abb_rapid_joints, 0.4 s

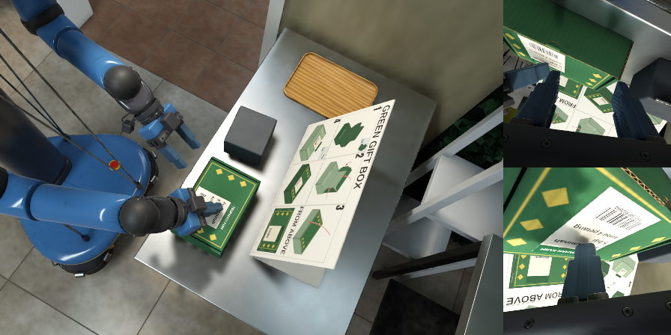R joints -14 13 89 25 -65 -36, 613 8 89, 48 52 -71, -73 68 0, 0. L joints -19 -15 122 -6 -56 26, 491 98 114, 76 -17 -63, 1 97 -25, 60. Torso joints 695. Base. Camera 717 -213 991, -7 37 -93, 91 41 9
T_ROB_R: MoveAbsJ [-14.2,13.4,88.9,25.4,-64.6,-36.0], vmax, fine, tool0;
T_ROB_R: g_MoveTo 0.0;
T_ROB_L: MoveAbsJ [-18.5,-15.3,121.9,-5.8,-55.8,25.8], vmax, fine, tool0;
T_ROB_L: g_MoveTo 60.3;
Set_torso [695.2];
Set_base [0.0,0.0,0.0];

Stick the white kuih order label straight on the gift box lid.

T_ROB_R: MoveAbsJ [-14.8,11.0,91.7,25.0,-64.7,-35.2], vmax, fine, tool0;
T_ROB_R: g_MoveTo 4.2;
T_ROB_L: MoveAbsJ [-7.9,-19.3,125.1,4.8,-51.7,-3.2], vmax, fine, tool0;
Set_base [-0.1,-0.2,0.0];
